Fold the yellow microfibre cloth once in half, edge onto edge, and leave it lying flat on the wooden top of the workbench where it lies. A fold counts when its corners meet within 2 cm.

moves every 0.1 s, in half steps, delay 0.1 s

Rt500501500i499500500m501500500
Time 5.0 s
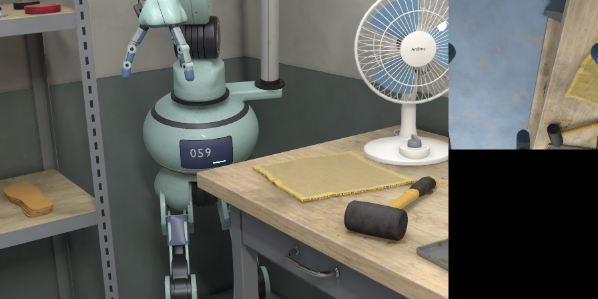C516 R468565621500600501599500512142t500418647i571541647m429541647e477485706

R506504506500502500500t500512500i490494500m510494500
R517512513500504500500
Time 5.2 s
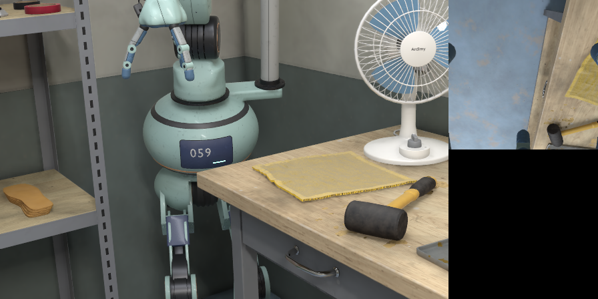C516 R468565622500600501599500511141t500421647i568539647m432539647e477485707

R531518520500506500500t500511499i491495499m509495499
R544526527500510500500t500507499i491495499m509495499
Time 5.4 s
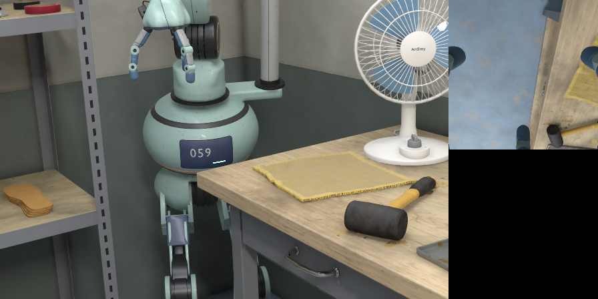C516 R470566623500600501599500510126t500429647i561535647m439535647e478485707

R556536537500514500500t500506500i490495500m510495500
R567544546498516500500t500505500i490494500m510494500
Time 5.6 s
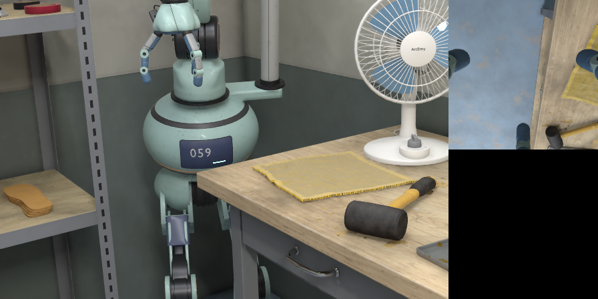C516 R477571628500600501600500504112t500434646i555532646m445532646e480483711

R571550550498516500500t500506500i489494500m511494500
R571554550500516498500t500507500i490494500m510494500
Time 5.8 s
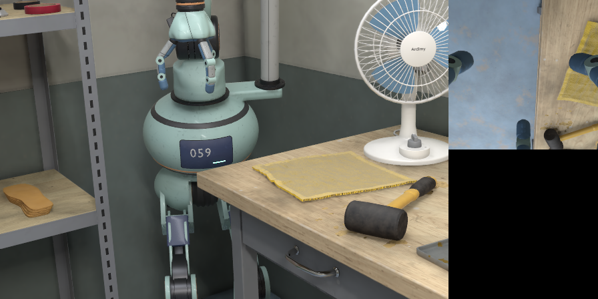C516 R485576634499600500600501498101t500438647i549528647m451528647e482481715

R569560548500516498500t500508500i490494500m510494500
R567564546500516500500t500508500i490494500m510494500
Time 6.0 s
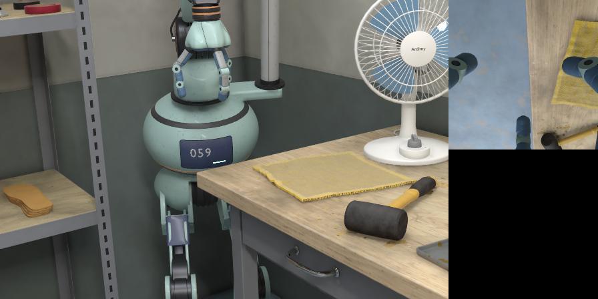C516 R491581638500600500600500493092t500441646i544526647m456526647e483480716

R565568544500514500500t500508500i490494500m510494500
R563570540502514498500t500509500i490494500m510494500
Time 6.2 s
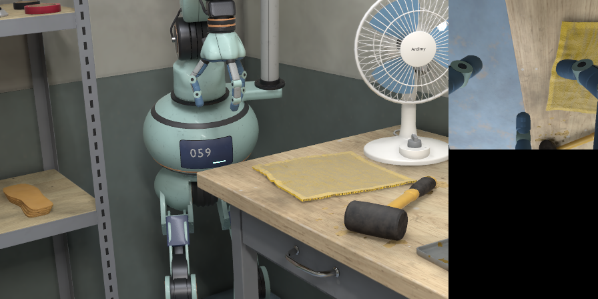C516 R498588643499600499599501487080t500446646i539522647m461522647e484480717

R558574539502514498500t500510500i490494500m510494500
R554576537500512498500t500512500i491495500m509495500
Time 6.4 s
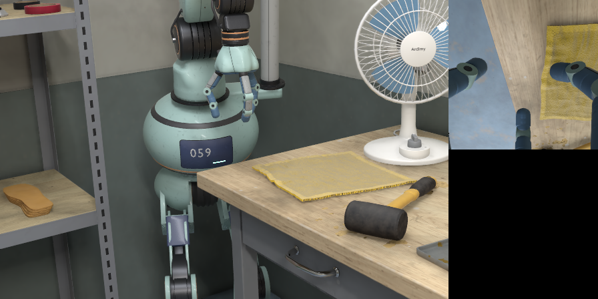C516 R505596648499600500598501482067t500452647i533519647m467519647e486481715

R550572533500510498500t500512500i496497500m504497500
R542560528500510498500t500512500i496498500m504498500
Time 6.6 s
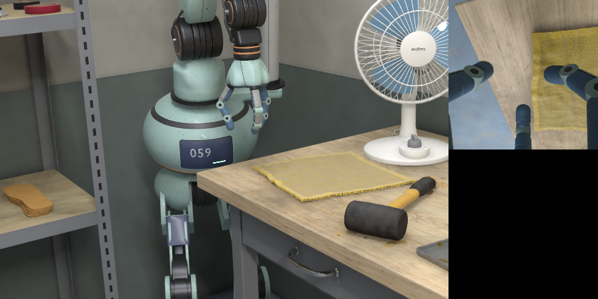C516 R512607653500600500597500476052t500461647i527516647m473516647e490483711

R531546522500508498500t500502500
R521534517500506500500t500508497i486492495m514492495
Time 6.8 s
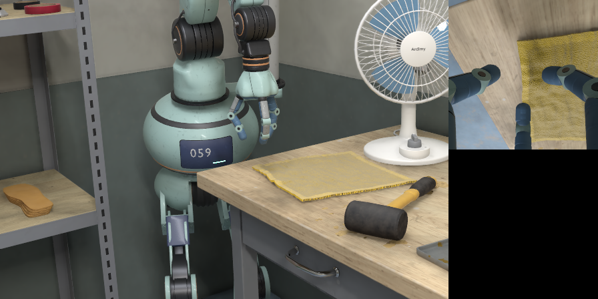C516 R515612655500600500596500473046t500466647i526515647m474515647e492485709

R513522509t500505500i499500500m501500500
Rt500512497i489493495m511493495
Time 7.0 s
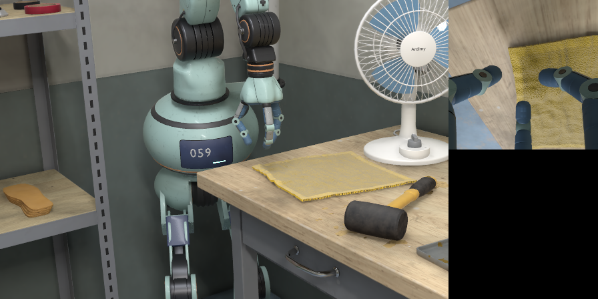C516 R517615656499600500596501472034t500470645i519511644m481511644e494486708

Rt500501501i506503502m494503502
Rt500499501
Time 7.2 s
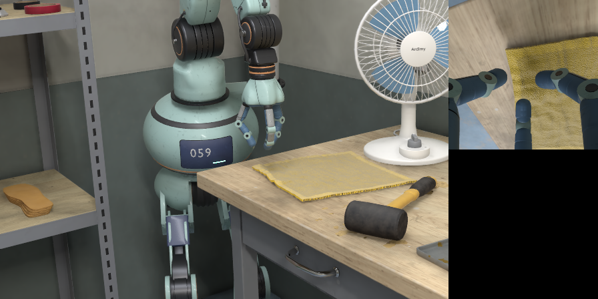C516 R517615656500600500596500472028t500475645i518510644m482510644e494486708

R500500500
R502508502
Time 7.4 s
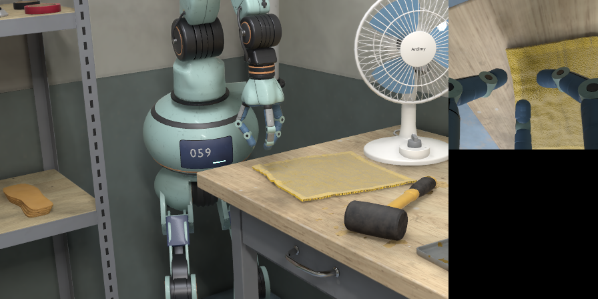C516 R517615656500600500596500472039t500472646i524514646m476514646e494486708

R502518504
R502532506
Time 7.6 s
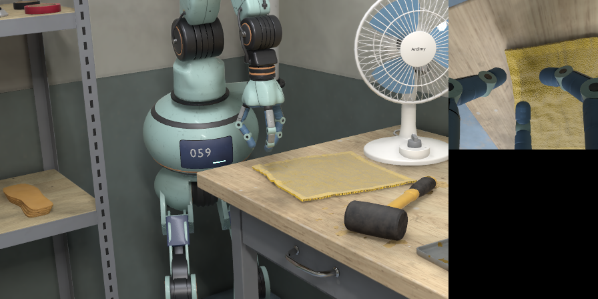C516 R517617657500600500596500472041t500471646i525514646m475514646e494486707

R504544508
R504546506
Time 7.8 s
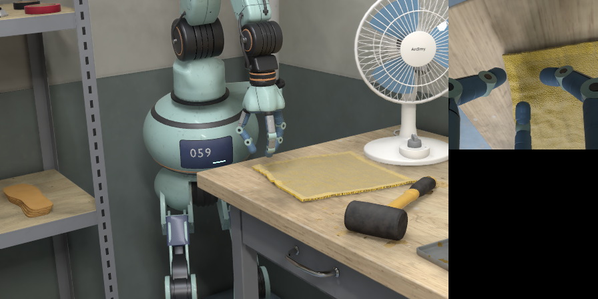C516 R518622658500600500596500472041t500471646i525514646m475514646e495488704

R502542502
R500532500
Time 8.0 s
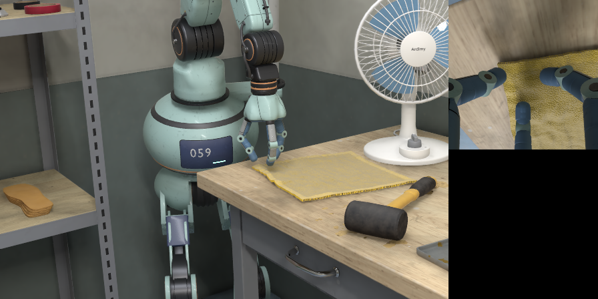C516 R518625658500600500596500472041t500471646i525514646m475514646e496490702

R500522500
R500514500
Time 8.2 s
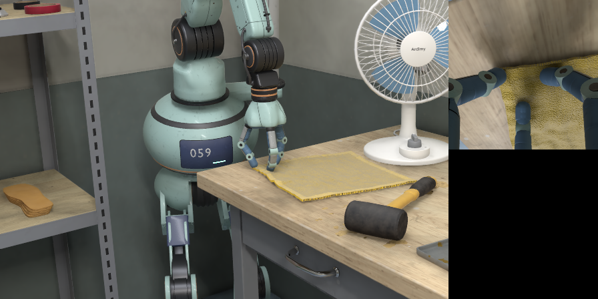C516 R518628658500600500596500472041t500471646i525514646m475514646e497492700

hold
Ri501501501
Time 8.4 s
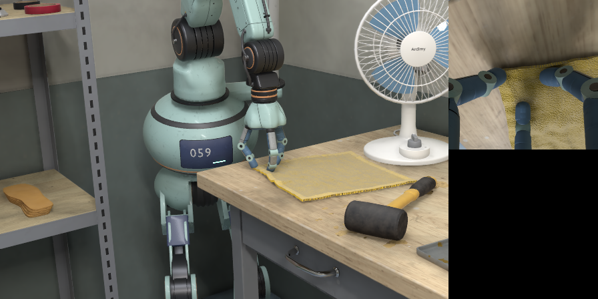C516 R518629658500600500596500472041t500471646i525514646m475514646e498492699

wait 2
Rt500506498i493496498m508496497
R500506500t500518493i478487489m523487489
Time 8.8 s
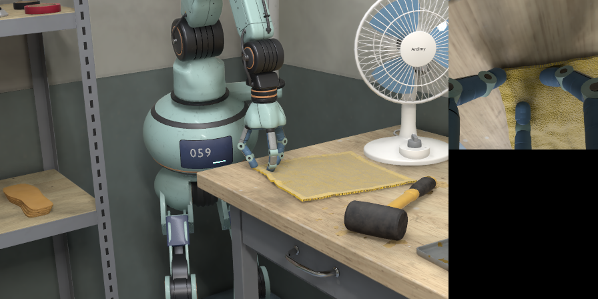C516 R518629658500600500596500472039t500472646i524514646m476514646e498492699

R502506500t500529485i466480477m534480477
Rt500527486i468482477m532482477
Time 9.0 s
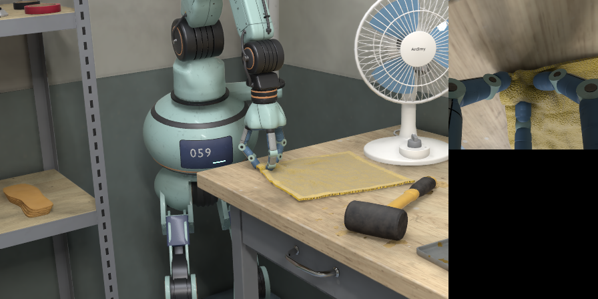C516 R518629658500600500596500472007t500486641i509504639m491504639e498492699

Rt500518491i478489486m522488485
R500500498t500514494i483492491m518491490
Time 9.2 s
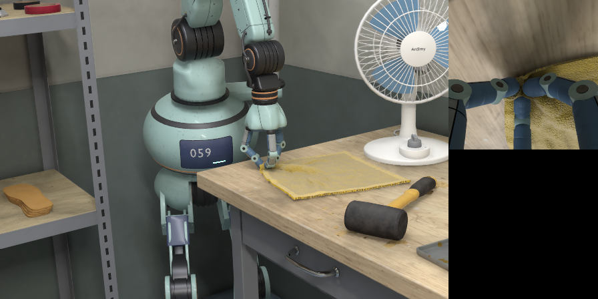C516 R518630658500600500596500472005t500487641i509504639m491504639e498492699

Rt500518490i477488485m523488484
R502502500t500519489
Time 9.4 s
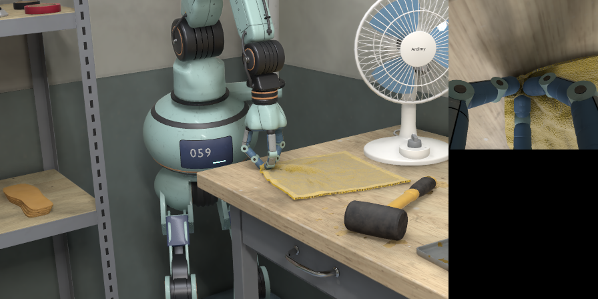C516 R518629658500600500596500472005t500487643i509503640m491504640e498492699

Rt500519490i478489486m522489485
Rt500518490i479490487m521489486
R502504500t500517491i480491488m520490487
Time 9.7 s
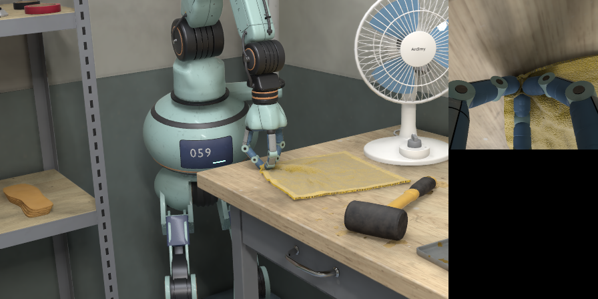C516 R518629658500600500596500472005t500487643i509503641m491504641e498492699

Rt500523485i474486479m527486478
R502506500t500524484i472486477m528485476
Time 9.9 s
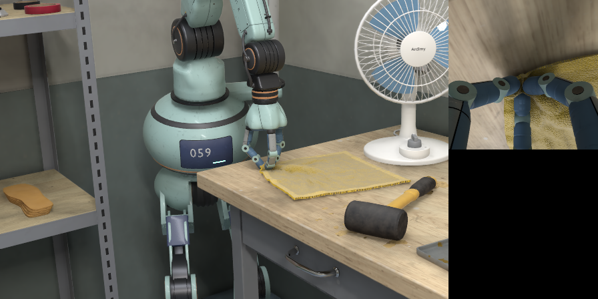C516 R519629658499600500596500472004t500488643i509503642m491504642e498492699

Rt500524484m529485476
R502506498t500524484
Ri472485476
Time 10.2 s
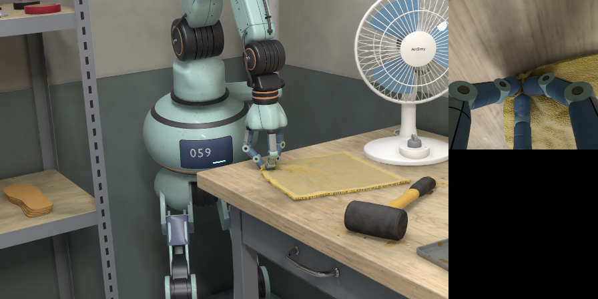C516 R519629658499600500596500472004t500488643i509503642m491504642e498493699

R502508500
R504508500
hold
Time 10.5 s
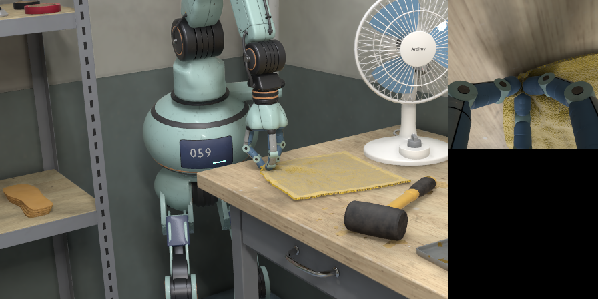C516 R519629658499600500596500472004t500488643i509503642m491504642e498493699

R504506498
R506494496500502498500
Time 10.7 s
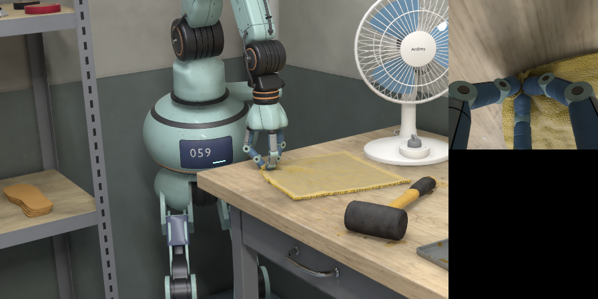C516 R519629658499600500596501472004t500488643i509503642m491504642e498493699

R510480491500508498500
R513464485502514500500
